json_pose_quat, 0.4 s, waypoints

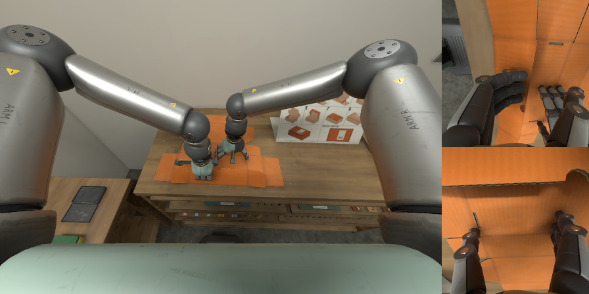R 506 -49 18, 8 1 -100, 1 100 1, 126, tips 0 -74 146, 23 74 147, 0 71 147, -23 74 146. L 413 65 40, 16 0 -99, 99 -6 16, 73, tips 0 99 130, 23 9 132, 0 8 133, -23 8 133. Base. Head 0 53. Camera 123 1 597, 61 0 -80, 0 -100 0
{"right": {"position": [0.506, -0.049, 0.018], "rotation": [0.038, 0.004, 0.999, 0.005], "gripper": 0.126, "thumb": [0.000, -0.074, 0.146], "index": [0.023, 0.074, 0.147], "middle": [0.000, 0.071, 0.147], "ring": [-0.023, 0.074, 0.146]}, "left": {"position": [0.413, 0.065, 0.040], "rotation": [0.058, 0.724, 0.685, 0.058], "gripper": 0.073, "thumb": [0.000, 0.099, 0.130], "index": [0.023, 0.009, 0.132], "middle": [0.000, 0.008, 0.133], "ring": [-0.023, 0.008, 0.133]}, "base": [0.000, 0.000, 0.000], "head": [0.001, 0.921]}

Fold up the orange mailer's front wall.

{"right": {"position": [0.501, -0.052, 0.004], "rotation": [0.034, -0.004, 0.999, -0.005], "gripper": 0.116, "thumb": [0.000, -0.062, 0.150], "index": [0.023, 0.042, 0.153], "middle": [0.000, 0.074, 0.147], "ring": [-0.023, 0.074, 0.147]}, "left": {"position": [0.419, 0.065, 0.031], "rotation": [0.054, 0.723, 0.686, 0.057], "gripper": 0.077, "thumb": [0.000, 0.099, 0.131], "index": [0.023, 0.002, 0.139], "middle": [0.000, 0.004, 0.137], "ring": [-0.023, 0.007, 0.136]}}
